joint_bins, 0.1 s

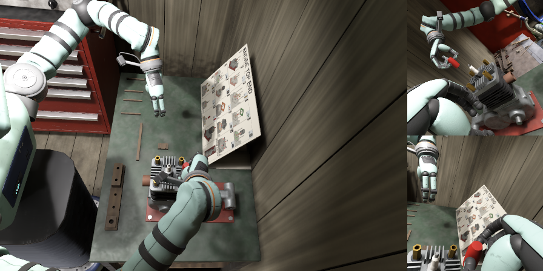R joints 98 44 -45 72 139 -94 33, 560 -23 1121, -34 28 -90, 56 83 5, 8, tips 15 25 90, 15 52 91, 5 38 53. L joints 85 89 -49 113 144 -67 -5, 474 187 1082, 8 -19 -98, -37 91 -21, 31, tips 13 -18 105, 20 -61 105, 5 -61 105. Torso joints 179. Base. Camera 512 -331 1797, 12 51 -85, 99 -2 13

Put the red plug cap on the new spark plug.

127 130 126 140 124 135 140 0 128 128 128 128 128 128 128 128 128 128 128 128 128 128 128 128 99 128 128 128 128 128 128 128 128 128 128 128 128 128
